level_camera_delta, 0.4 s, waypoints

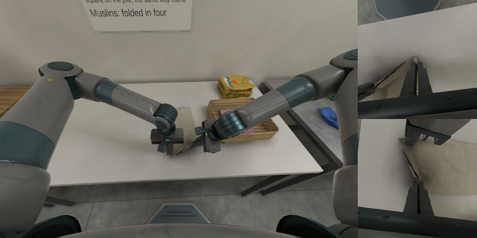R 78 543 305, -34 91 23, 2 -23 97, 2. L -45 562 274, 0 100 0, -100 0 -2, 5. Base. Head 0 49. Camera 576, 0 75 66, 100 0 0

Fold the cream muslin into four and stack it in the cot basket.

R500500500500500500502 L499493501500499496502 B500500500 E500499
